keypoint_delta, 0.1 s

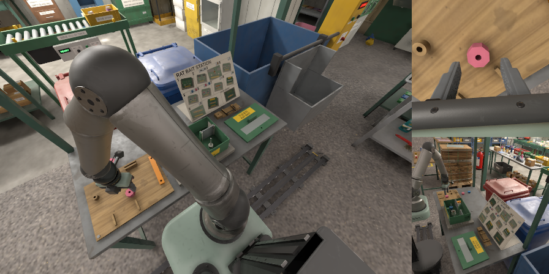R -336 657 212, 0 100 1, 100 0 1, 53. Base. Camera 722, 0 80 59, 100 0 0

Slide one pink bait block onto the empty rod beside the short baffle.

R499501499498500500498500501 B500500500
